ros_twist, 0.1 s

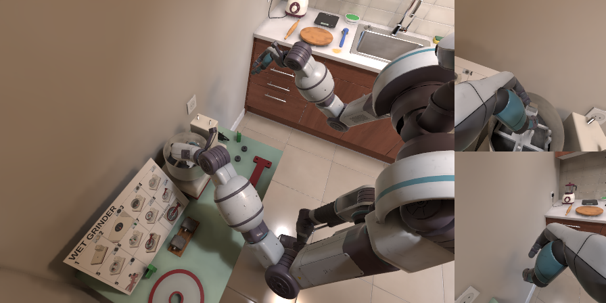R 559 -464 369, 63 10 -77, 17 -99 1, 17, tips 21 32 153, 23 84 155, 8 55 93. L 719 -2 235, 29 -64 -71, -91 -41 0, 14, tips 22 -35 153, 23 -83 155, 9 -55 79. Base. Camera 384 512 1030, 16 -56 -81, -94 -34 4

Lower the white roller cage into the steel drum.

right_twist: {linear: {x: 0.000, y: 0.000, z: 0.000}, angular: {x: 0.00, y: 0.00, z: 0.00}}
right_gripper: {position: 0.017}
right_thumb: {thumb_x: 0.000, thumb_y: 0.000, thumb_z: 0.000}
right_index: {index_x: 0.000, index_y: 0.000, index_z: 0.000}
right_middle: {middle_x: 0.000, middle_y: 0.000, middle_z: 0.000}
left_twist: {linear: {x: -0.001, y: 0.000, z: -0.026}, angular: {x: 0.00, y: 0.00, z: 0.00}}
left_gripper: {position: 0.000}
left_thumb: {thumb_x: 0.000, thumb_y: 0.000, thumb_z: 0.000}
left_index: {index_x: 0.000, index_y: 0.000, index_z: 0.000}
left_middle: {middle_x: 0.000, middle_y: 0.000, middle_z: 0.000}
cmd_vel: {linear: {x: 0.000, y: 0.000}, angular: {z: 0.00}}
